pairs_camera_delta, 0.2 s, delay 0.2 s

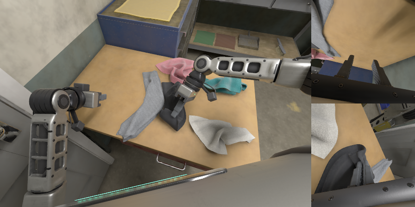R 77 41 550, -44 83 34, -48 10 -87, 4. L -227 -30 533, 10 -12 99, -99 -13 9, 46. Base. Head -12 57. Camera 1340, 0 -54 -84

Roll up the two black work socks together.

R: position x=+17 y=-8 z=+25 rotation rx=-7.5 ry=-6.3 rz=+1.9 grip=-4 | L: position x=+0 y=+0 z=+0 | base forward=+0 left=+0 turn_left=+0.0 | head pan=+0.2 tilt=+0.0
